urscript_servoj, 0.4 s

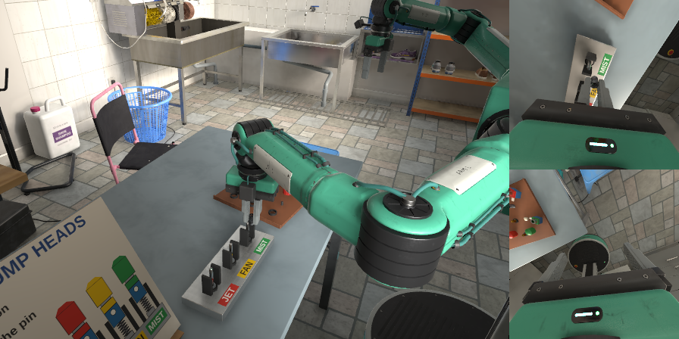R joints 113 39 -90 101 -70 100 -116, 549 -171 317, 0 0 -100, 0 -100 0, 110. L joints 111 85 -113 107 91 -87 -45, 475 529 116, 1 -1 -100, -92 -40 0, 14. Torso joints 550. Camera 30 1045 642, 56 -66 -50, -75 -66 3
servoj([1.9691, 0.6876, -1.5772, 1.7661, -1.2183, 1.7487, -2.0315]) # right
rq_move(0) # right
servoj([1.9449, 1.4921, -1.9751, 1.8762, 1.5918, -1.5200, -0.7844]) # left
rq_move(223) # left
set_torso([0.550])

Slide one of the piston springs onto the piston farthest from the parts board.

servoj([1.9436, 1.5792, -1.8964, 1.7079, 1.5781, -1.6068, -1.1085]) # left
rq_move(232) # left
